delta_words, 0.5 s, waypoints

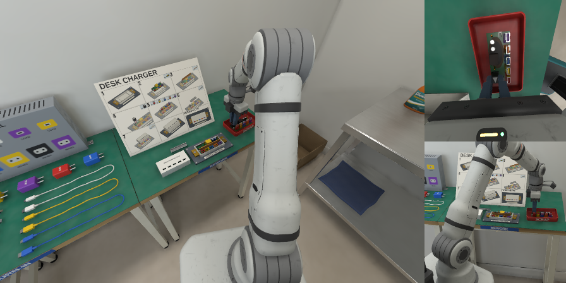R 101 553 634, 0 100 1, 58 1 -82, 13. Camera 1390, 0 74 67, 100 0 0

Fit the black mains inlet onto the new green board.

R left 5 up 30 near 5 tipaway 0 close 12
